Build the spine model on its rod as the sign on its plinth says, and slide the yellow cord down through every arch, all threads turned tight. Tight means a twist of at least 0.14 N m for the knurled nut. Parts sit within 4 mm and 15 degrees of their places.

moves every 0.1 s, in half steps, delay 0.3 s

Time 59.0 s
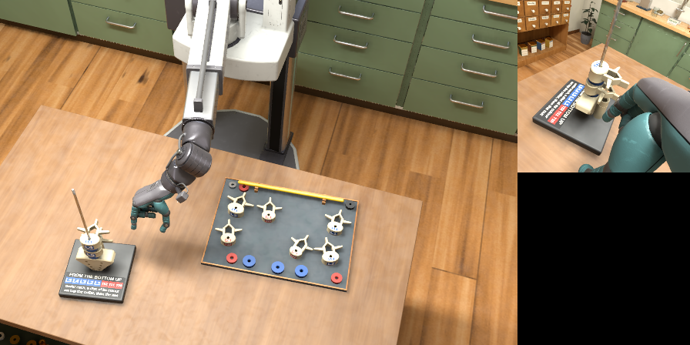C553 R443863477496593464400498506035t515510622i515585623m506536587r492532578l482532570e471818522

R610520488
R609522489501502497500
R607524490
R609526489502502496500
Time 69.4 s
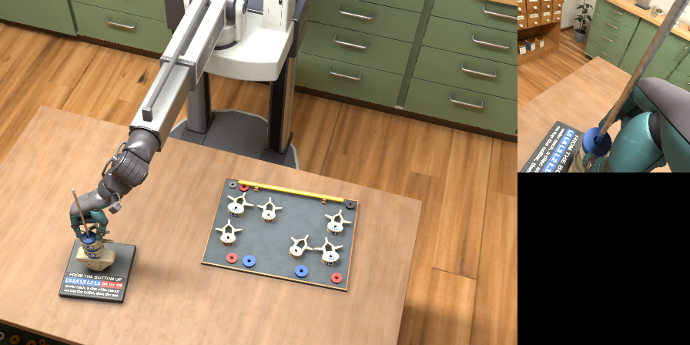C553 R405857468497594467400501510014t516522622i516570623m507533575r492529569l482531561e440813509

R539496565t500489500i500513500r499501506l499501505
R570512564m500501503r499501507l500501505
R590522557500504500500m499502508l500501506
R595526550499506498500r500501503l500501505
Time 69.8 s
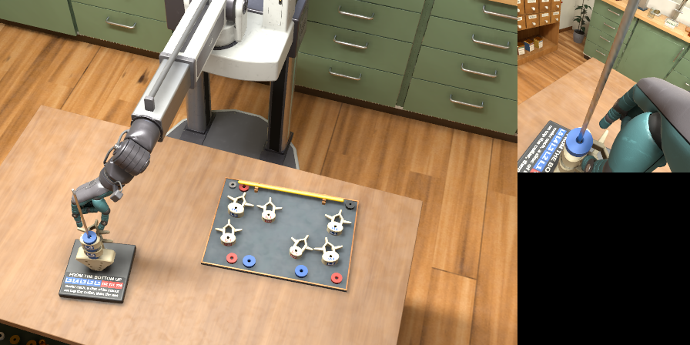C553 R406853475497594467400501510021t516518622i516575623m507533576r492530570l483531561e441809516

R598528543499508498500m500502507
R599528541498510501500
R601528540498514501500
R601528537499514498500l500500501
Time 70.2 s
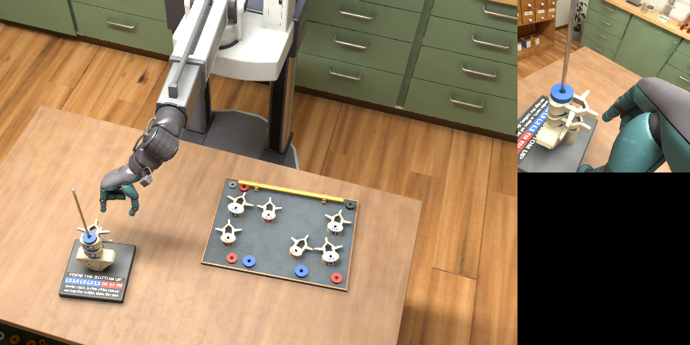C553 R423856487496594466401501512035t516510622i516585623m506535584r491531577l482532568e457812529

R601530537499514498500
R601530537498514501500
R601532537498514501500
R600534535499514498500
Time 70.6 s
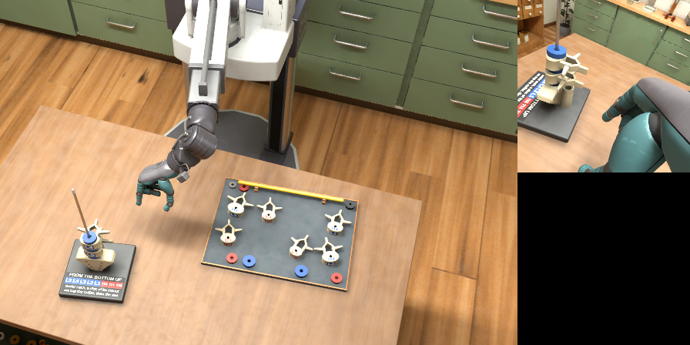C553 R444862495493593465402500521036t516510622i516585623m507536587r492531578l482532570e476818535

R599536536499514498500
R599538536499512498500
R596540535499510498500
R593544535500510500500
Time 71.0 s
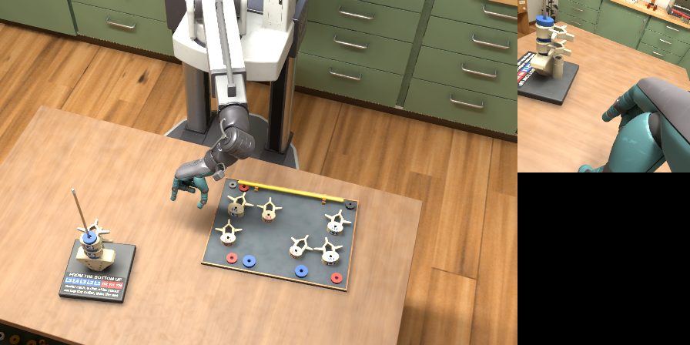C553 R466868503488592464405500530036t516510622i516585623m507536587r492531578l482532570e495823540

R579544531
R564542524
R542536518
R526528510501500497500
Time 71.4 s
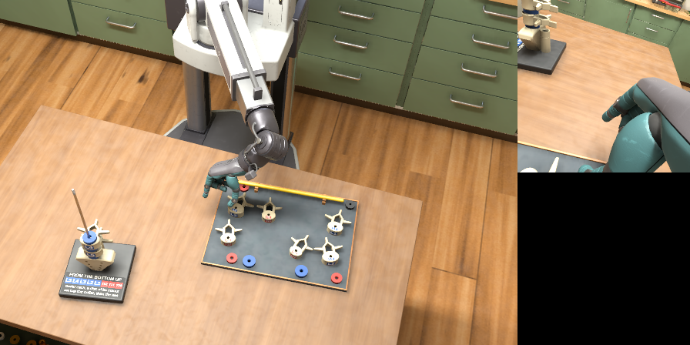C553 R486877511485592464408500538036t516510622i516585623m507536587r492531578l482532570e512831545

R512514505
hold
hold
hold
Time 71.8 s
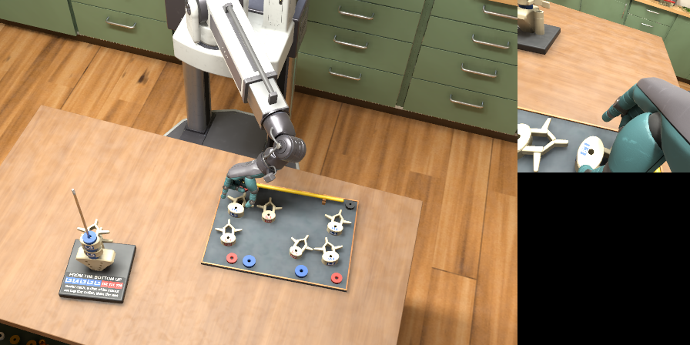C553 R496884515484592464408499539036t516510622i516585623m507536587r492531578l482532570e521837548

R497510495t500501500i500499500
R496522493t500506499i500494500m500499498r500499498l501500499
R493530492t499501500i499499500m499500500r499500500l500500501
R494532494t500503500i500497500
R495526496t500499500i500502500m500501501r500500501
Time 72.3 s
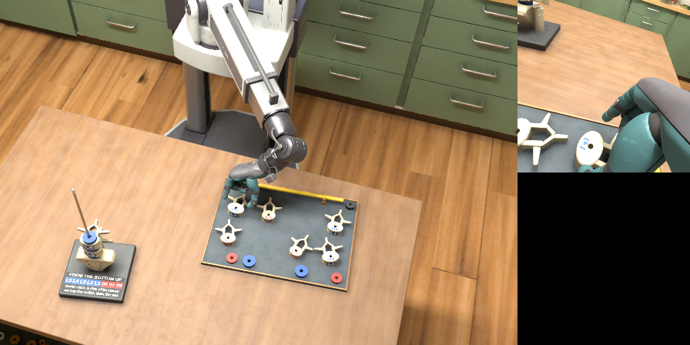C553 R497885515485592464408500539036t516510622i516584623m507536587r492531578l482532570e521837548

R497516499i500501500
R497508499t500499500
hold
hold
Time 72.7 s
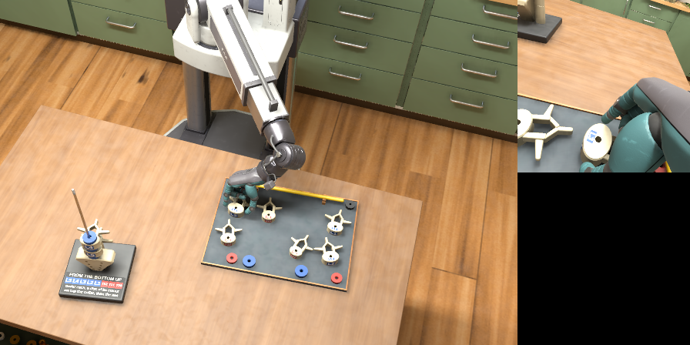C553 R496892514485592464408500539031t515513622i515581623m506536586r491531578l481532570e521843547

hold
Rt500503500i500498500
Rt500504500i500497500
Rt500504500i500497500
Ri500496500
Rt500502500i500496500
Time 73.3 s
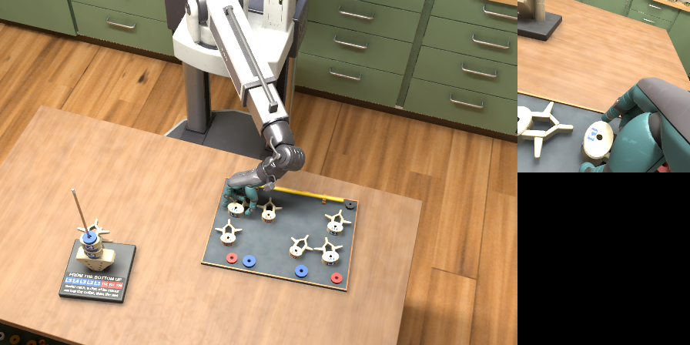C553 R496893514485592464408500539031t515513622i515582623m507537587r491531579l481532571e521843547

Ri500496500
Rt500502500i500501500
Rt500501500i500497500r500500499l501500500
Rt500506499i500493500m500499497r500499497l501500498
Rt501510498i501487499m500498496r500499496l502499496
R499494498m500498496r500499496
R497482499t500514497i501485498m500498496r500499496l502499496
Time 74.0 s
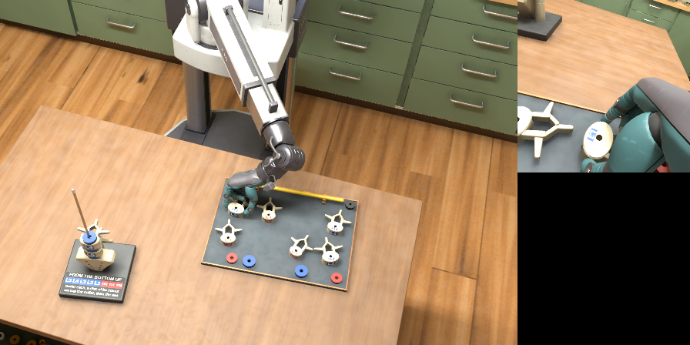C553 R496893514485592464408500539026t515516622i515579623m507537587r491531579l482532571e521843547

R495466498i501487498m500498496r500499496l502499496
R491448496m500498496r500499496
R482430489t501514498i501487499m500499496r500499496l501499496
R471414484m500499496r500499496l501499496
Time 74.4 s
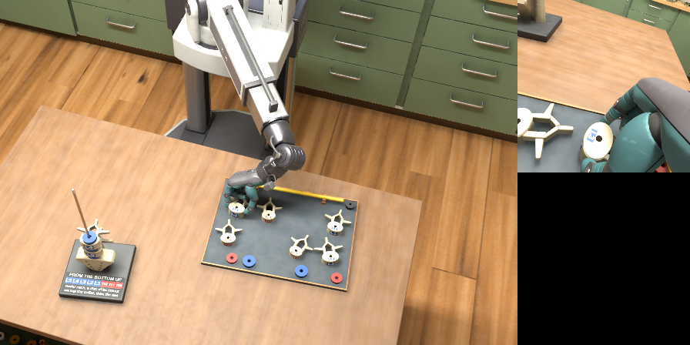C553 R496891514485592464408500539023t515517622i515576623m507535583r492530575l483531566e521842547

R460406481500498500500m500499496r500499496
R452404476500496500500m500499496r500499496l500500498
R445408471500494500500m500499496r500499496
R441412469501494502500
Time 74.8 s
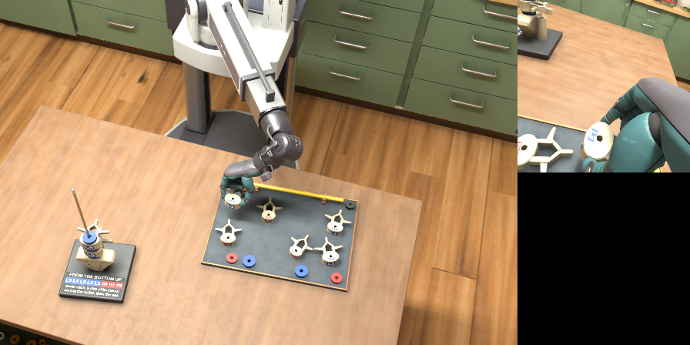C553 R493877512485592464408500539022t515518622i515576623m507533578r492529571l484530561e518830546

R438416468501492502500m500500497r500500497l500501499
R435418466500492500500
R432420465500490500500
R429422464501490502500m500501498r500500497l500501499
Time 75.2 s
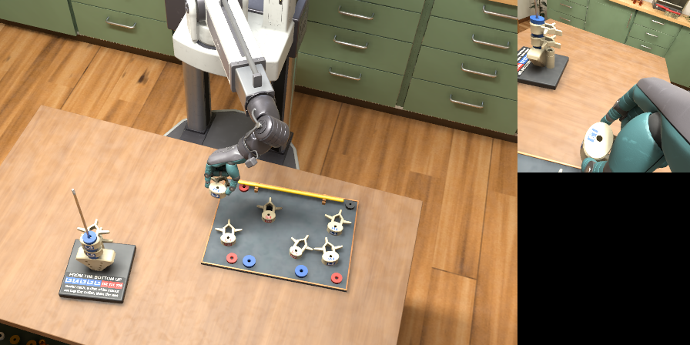C553 R482857507487593464406500535021t515518622i515576623m507532573r492528567l483530559e509814542

R428426462501490502500
R428428462500490500500
R425428462498490501500
R424428463498490501500
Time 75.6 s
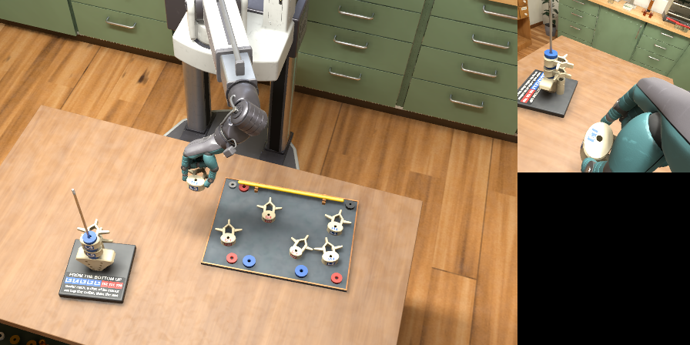C553 R469840500490593464404500529022t515518622i515576623m507532571r492528566l483530557e497800537

R423430461500490500500
R422432459501490502500
R419434458501492502500
R417438459500492500500
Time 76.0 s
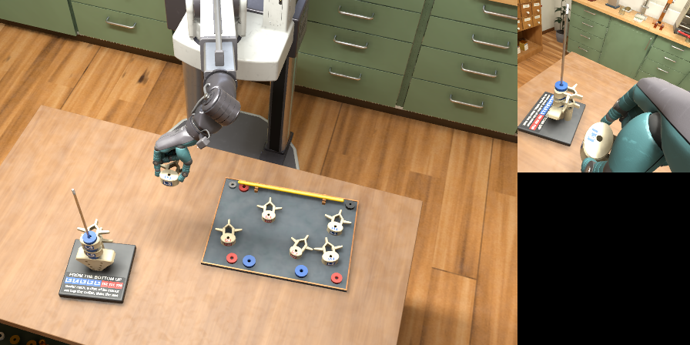C553 R454825492492593464402500521022t515518622i515576623m507533570r492528564l483531556e483787532

R416442458500492500500
R414444457500492500500
R413450455
R410458454498496501500
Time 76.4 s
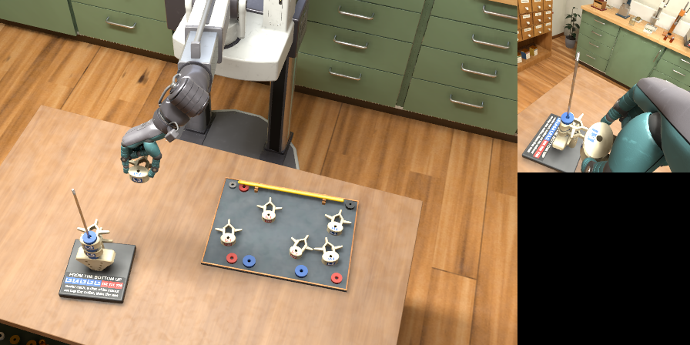C553 R437811484495593465401500515022t515518622i515576623m507533570r492528564l483531556e469774524

R414468454
R423482461
R439494470
R456500479
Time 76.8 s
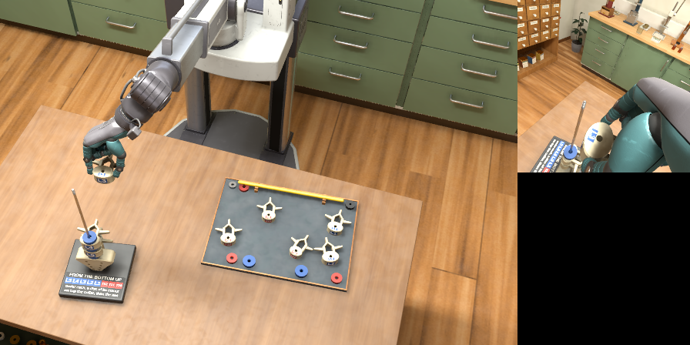C553 R419801475497593465401501510022t515518622i515576623m507533570r492528564l483531556e452765516

R474502487
R487502493
hold
hold
